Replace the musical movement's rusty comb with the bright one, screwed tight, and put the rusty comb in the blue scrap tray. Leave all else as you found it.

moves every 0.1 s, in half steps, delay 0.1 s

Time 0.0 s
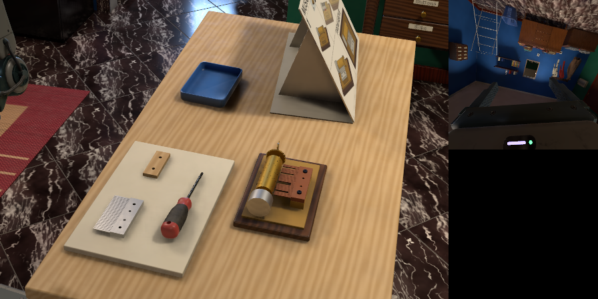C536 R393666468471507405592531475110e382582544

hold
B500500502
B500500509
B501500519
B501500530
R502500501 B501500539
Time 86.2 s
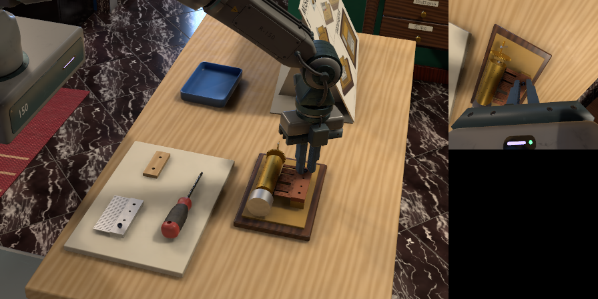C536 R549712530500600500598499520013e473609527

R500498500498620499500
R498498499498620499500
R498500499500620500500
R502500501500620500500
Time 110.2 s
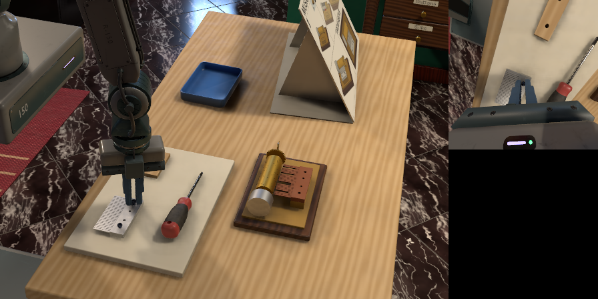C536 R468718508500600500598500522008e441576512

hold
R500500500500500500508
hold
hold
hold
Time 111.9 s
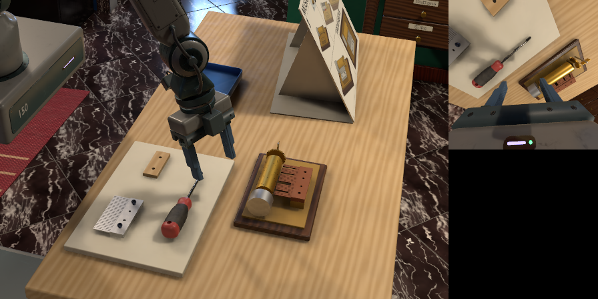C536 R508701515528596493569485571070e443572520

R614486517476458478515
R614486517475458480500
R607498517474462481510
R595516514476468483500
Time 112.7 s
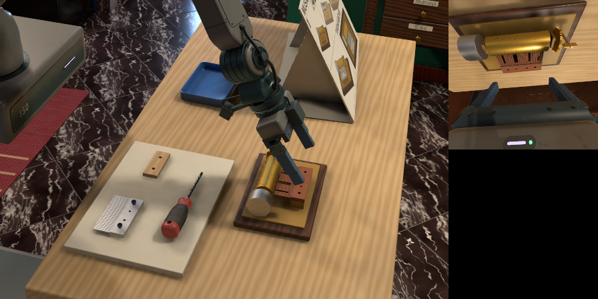C536 R548704522554583487524500597109e469586554

hold
hold
hold
hold
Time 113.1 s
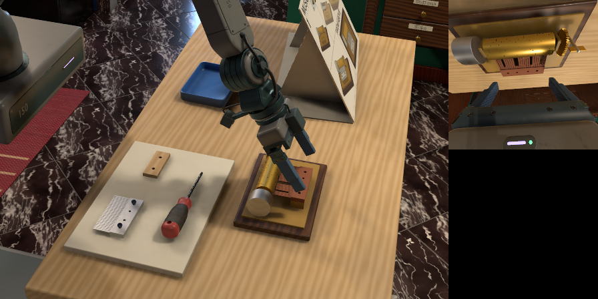C536 R548706521555583486524500597109e471588557

R500514500
R500526500
R500528500
R500522500
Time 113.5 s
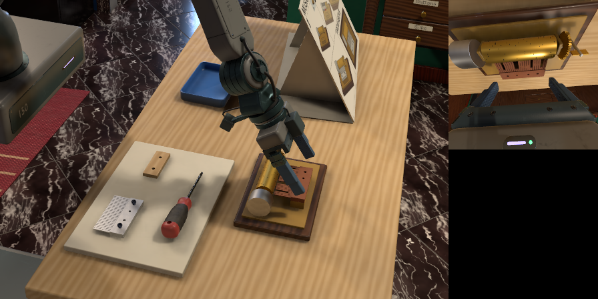C536 R548709521555583486524500597109e472591558

R498518499
R498514499
R499508502
hold
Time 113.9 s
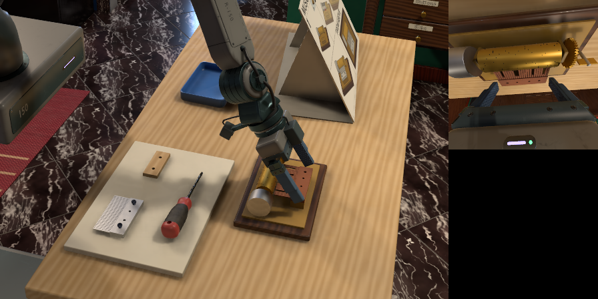C536 R548713521555583486524500597109e474594560

hold
hold
R500500500500500500481
hold
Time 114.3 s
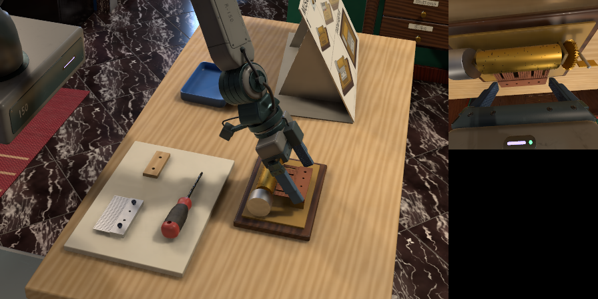C536 R548714522555583486524500597107e474595560

R500500500
hold
R500494500
R500482500
R500462500
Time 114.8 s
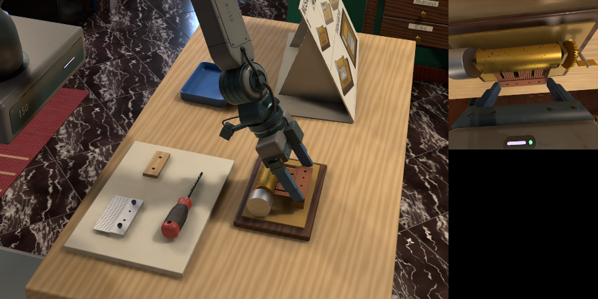C536 R548713522555583486524500597099e474594560

R500442500
R491434518
R478444550500496500500
R466464582
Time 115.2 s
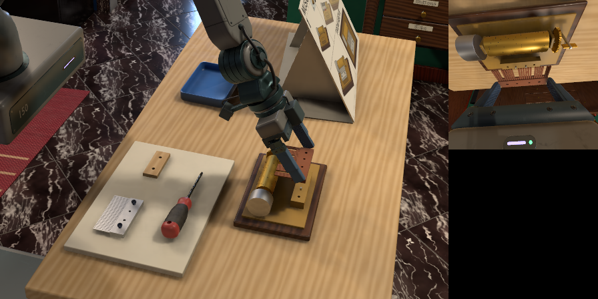C536 R547701524555583487524500597099e469585557

R462484596500496500500
R460496600500494500500
R458500599500494500500
R458500599500496500500
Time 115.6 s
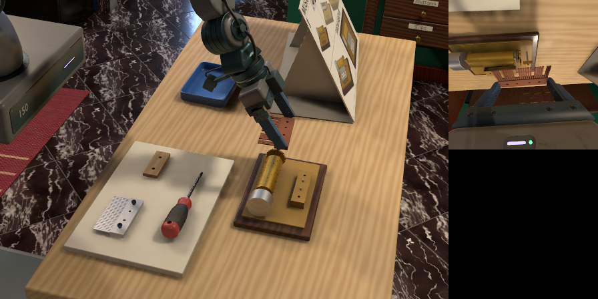C536 R538698545555582489520500598099e463579575

R460500600500496500500
R459500601500494500500
R458500599
R458500599500496500500
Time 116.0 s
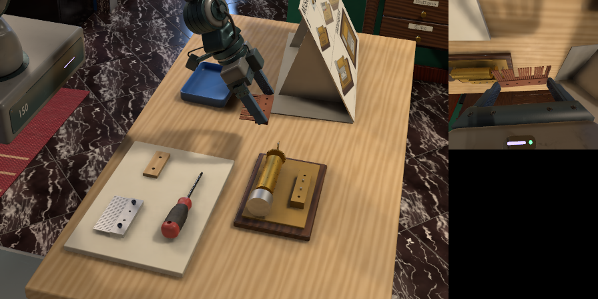C536 R529699566556583491516500599099e456578595

R459500601500494500500
R459500601498494499500
R460500600498494499500
R459500601500494500500
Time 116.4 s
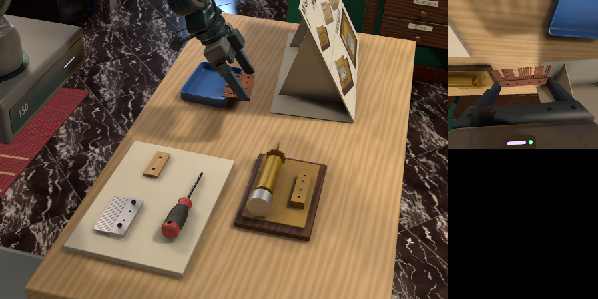C536 R520699588556582493512500599099e445578611

R458502599
R458502599500496500500
R460502600500494500500
R463516590500494500500
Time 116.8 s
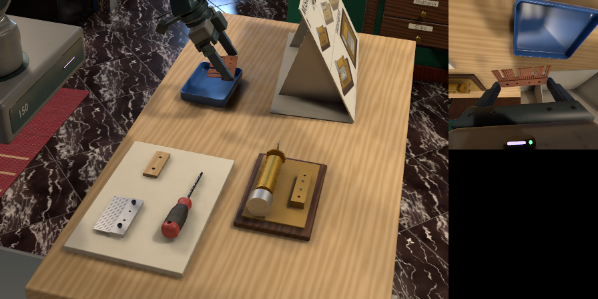C536 R511699610556582495509500600099e431579624

R470536575500496500500
R479552553
R488554528500498500500
R495542509
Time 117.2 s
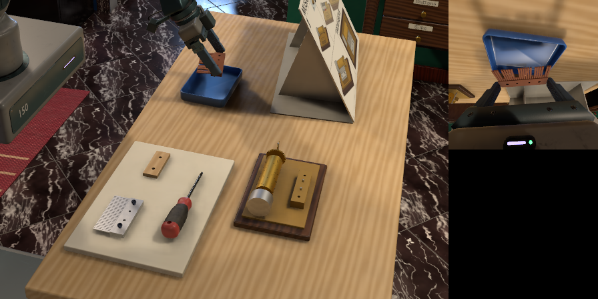C536 R505708624556583496507500600099e423586635

hold
hold
hold
hold
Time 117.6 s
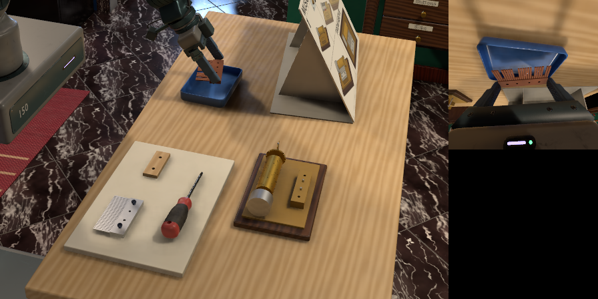C536 R505712624556583496506500600099e424591638

hold
R504516500501500503500
R509534501501500506500
R507542500500498504500e533526499
R502538501
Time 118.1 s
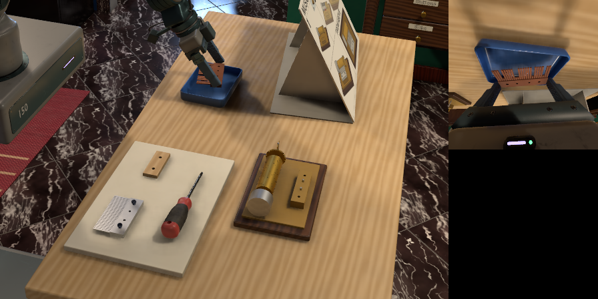C536 R506715624555584497506500600099e427593638

R499526502500500500500
R498518499
R499508497
hold
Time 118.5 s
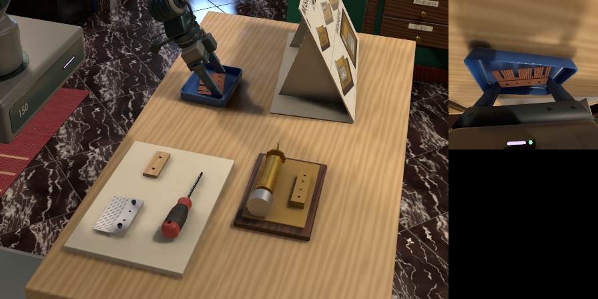C536 R506722625554584497506500600099e430598639

hold
R498504499499500502510
R498504499499500502509
hold
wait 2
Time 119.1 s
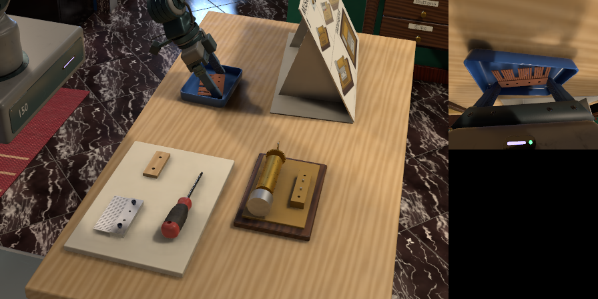C536 R506722625555584497506500600099e430599640

R501500498
R501494498
R500472500
R500444500
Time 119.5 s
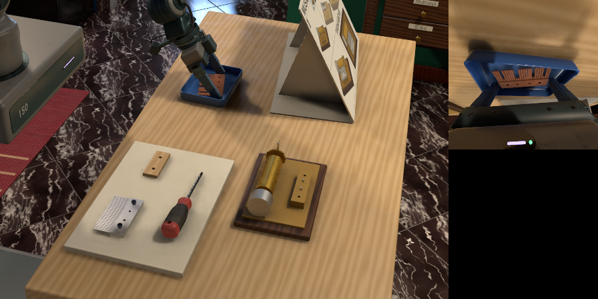C536 R506722624554584497506500600108e430599639

R500416496
R501402487
R504410460502502501500
R507428431503502502500
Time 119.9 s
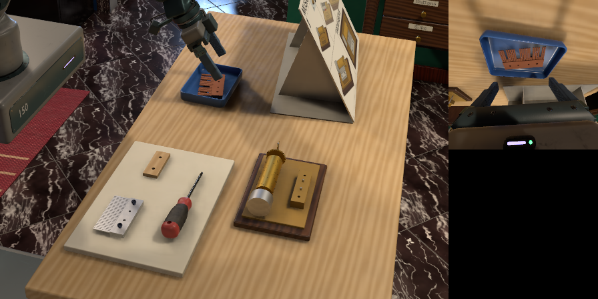C536 R506706623554584497506500600108e426584631

R509446409504502500500
R510460400504504500500
R506466398503504502500
R507468397503502502500
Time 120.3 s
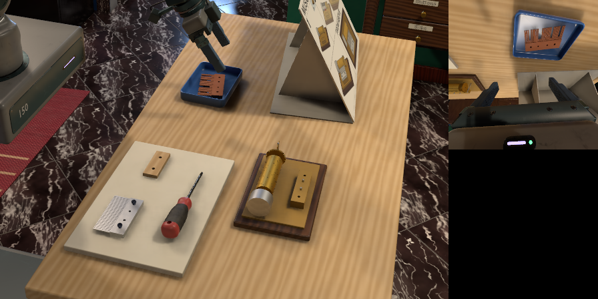C536 R508693606554584498508497600108e430570616

R504470394504504500500
R498474393
R492478394501504503500e512470416
R487482391499506502500e507474417
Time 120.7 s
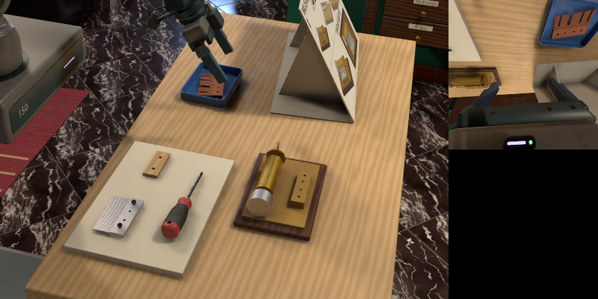C536 R509687583553585499510495599108e435562598

R481486390497506501500e504480429
R476488394496506502500e502486443
R471494395493506503500e505490454
R465500394493508503500e507496462
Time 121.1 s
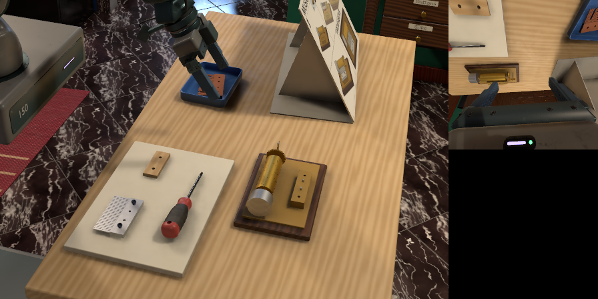C536 R505684560552585496514497599108e436558582

R459504395494508501500e510500464
R454508399494506501500e515504465
R448514402496506502500e522508464
R443520406498506503500
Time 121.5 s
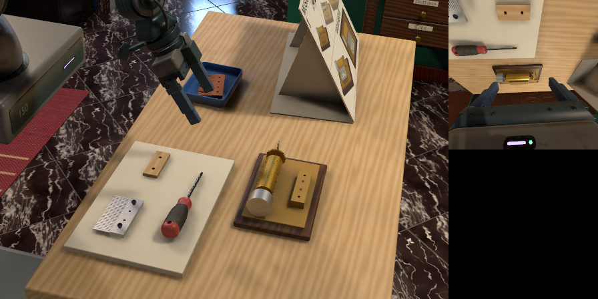C536 R497684537550586489519501598108e438557574

R439526413500506504500
R434530417501506506500
R430532419502506504500
R430536424502504504500
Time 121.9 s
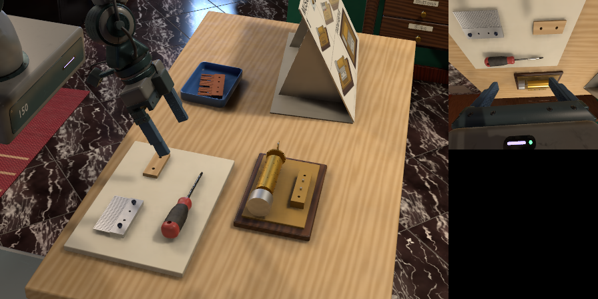C536 R484690518547587487523502597108e445561565

R433542430504504505500
R441550440504504505500
R456560457
R474566474502502501500
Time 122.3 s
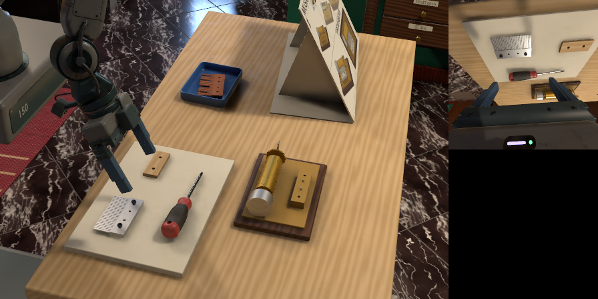C536 R470699503544589488526500597108e455570551

R488562488
R496550495
R500530500
hold
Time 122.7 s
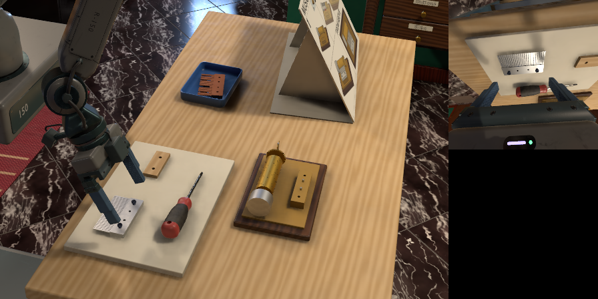C536 R467712499544589488527499596108e465584543

hold
hold
hold
R500514500
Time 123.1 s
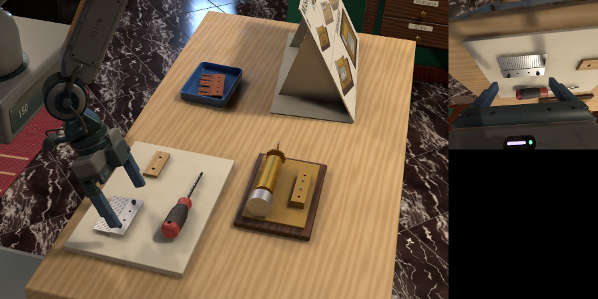C536 R467713499544589488527500596108e466585543

R501526503
R501528503
R500522500
R500518500
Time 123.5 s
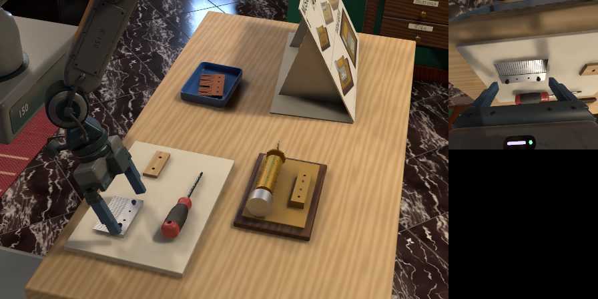C536 R467718500544589488527500596108e469590542

R500514500
R500508500
hold
hold
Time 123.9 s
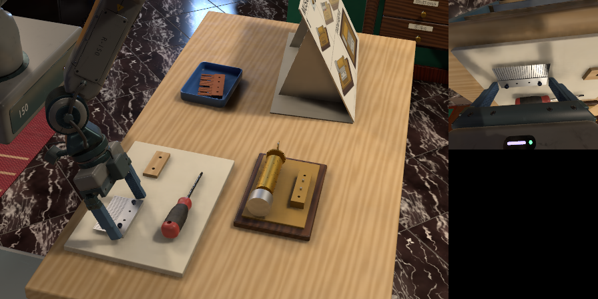C536 R467720500544589488527500596108e471593541

hold
R500500500500500500482
hold
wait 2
R500494500
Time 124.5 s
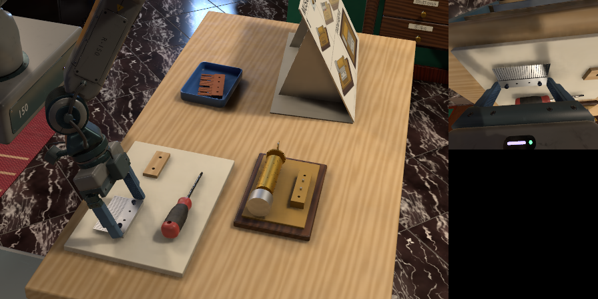C536 R467720500544589488527500596099e471593541

R500482500
R500464500
R500444500
R506426501497500501500
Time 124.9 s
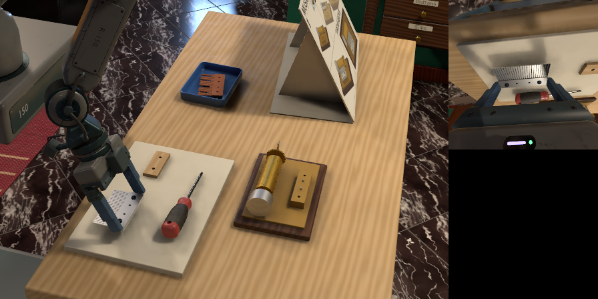C536 R467715500544589488527500596099e469589542

R517412503496500500500
R543424510491502499500
R575458516485502498500
R598484520480502497500e513506586
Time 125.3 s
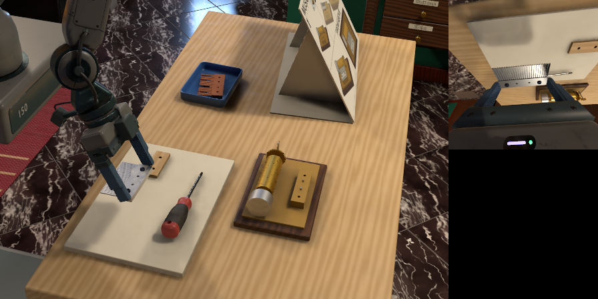C536 R473699501544588483528504596099e457572551

R604494522480504497500e524522587
R604496522483504497500e520526578
R603498524486502496500e516526562
R605498525489500498500
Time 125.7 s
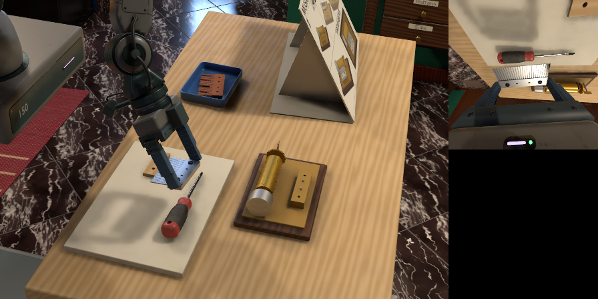C536 R495698506545585471530516594099e460574568

R604498526
R603500528503498499500
R602502530509496501500
R594502527512496503500
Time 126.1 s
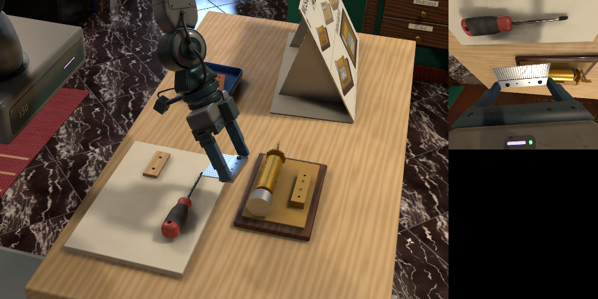C536 R517698512545584470529517594099e462577572

R583500525513496501500
R575498523514496499500
R579500525516496501500e487516358
R585500526518496502500e491538358
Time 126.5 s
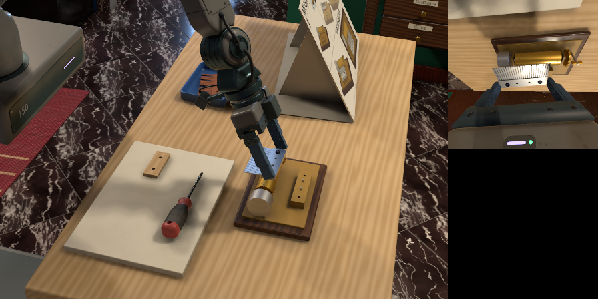C536 R535699518545587479527509596099e461577551

R571510522516496501500e504550399
R543528515512496500500e516546451
R518532509e518532485
R504518505
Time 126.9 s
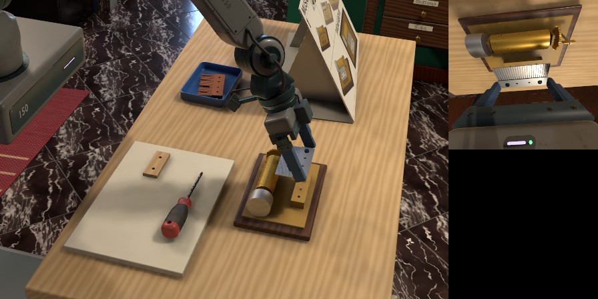C536 R548702521544589489525500597099e462585530

hold
hold
hold
R498516499
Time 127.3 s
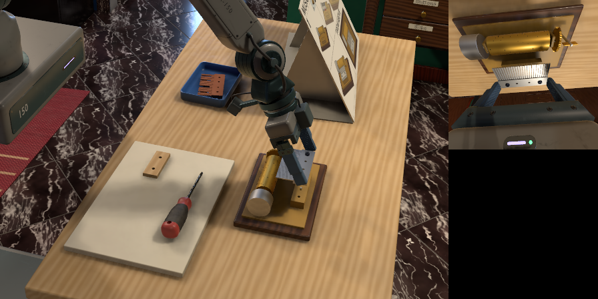C536 R548704522544589489524500597099e463587530

R498530499
R498534499
R500528500
R498516499
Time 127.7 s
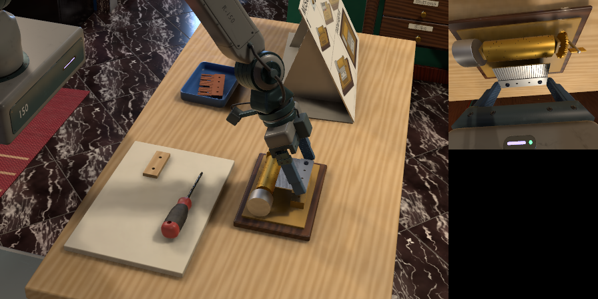C536 R548710521544589489524500597099e465590531

hold
hold
R499498502
hold
hold
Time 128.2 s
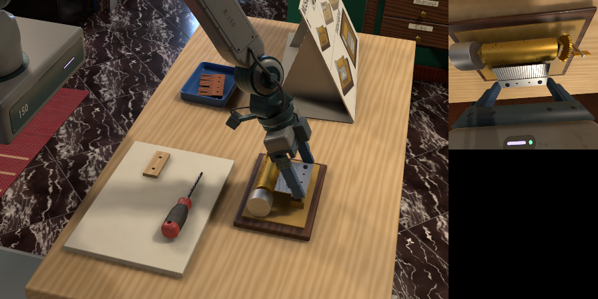C536 R548711521544589489524500597099e466591532

R500500500
R499502502
R499504502
R499508502
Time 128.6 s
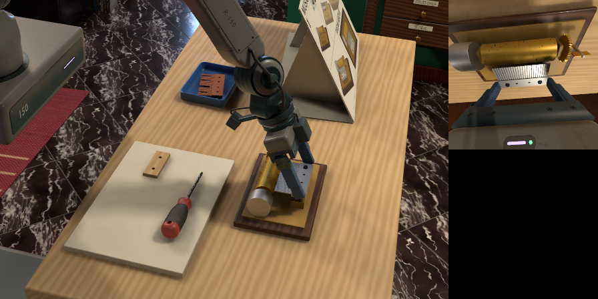C536 R548712521544589489524500597099e467591532

R500510500
R500512500
hold
R498502499
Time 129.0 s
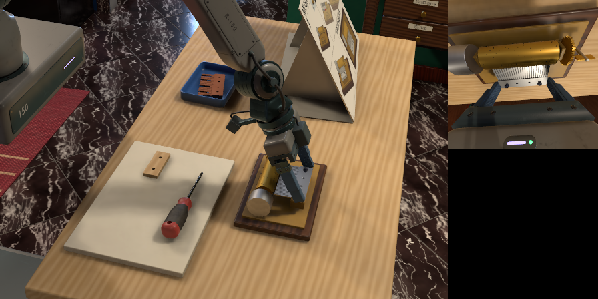C536 R548714521544589489524500597099e468593533

hold
hold
R500504500500500500511
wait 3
R500500500
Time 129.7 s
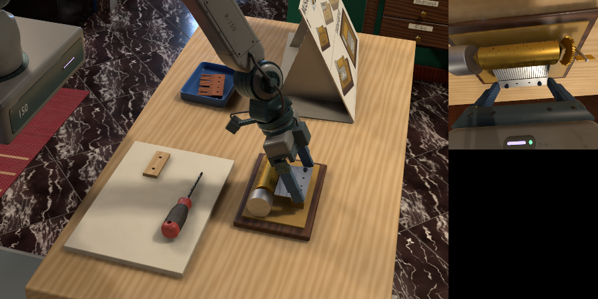C536 R548714521544589489524500597110e468593533

hold
R500486500
R500466500
R497456493500496512460
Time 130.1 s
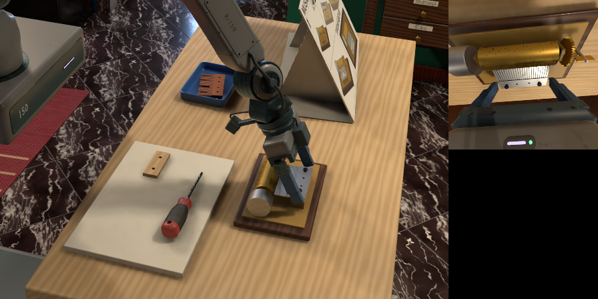C536 R548713522544589489524500597110e468593532

R493464484501488529460e467518409
R493472472504482540460
R492482471507476549460
R487492471510472556460e519592453
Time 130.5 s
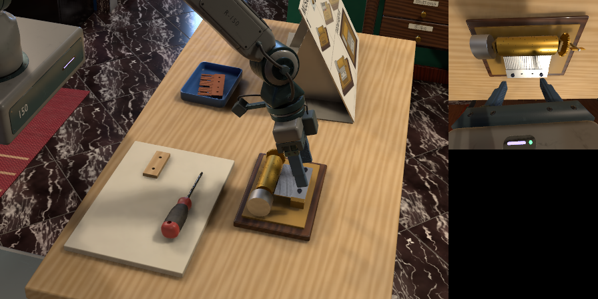C536 R547705518529595492517503599068e462595518

R489514477510478541477e522588469
R492532486505488522500e514568481
R496526495e508538491
R498512499
